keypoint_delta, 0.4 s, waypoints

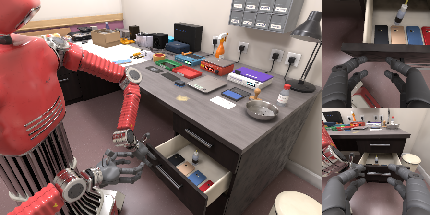R -102 569 525, 67 35 65, 70 0 -72, 54, tips 18 -35 147, 18 35 147, -18 35 146, -18 -35 146. L -63 764 744, 42 85 33, 62 0 -79, 41, tips 18 28 147, 18 -29 146, -18 -28 146, -18 28 147. Camera 874, 0 52 85, 100 0 0

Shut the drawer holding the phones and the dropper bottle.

R500501501t500500500i500501500m500500500r500500500 L558511551521478522527478515t500500500i500500500m500500500r500499500
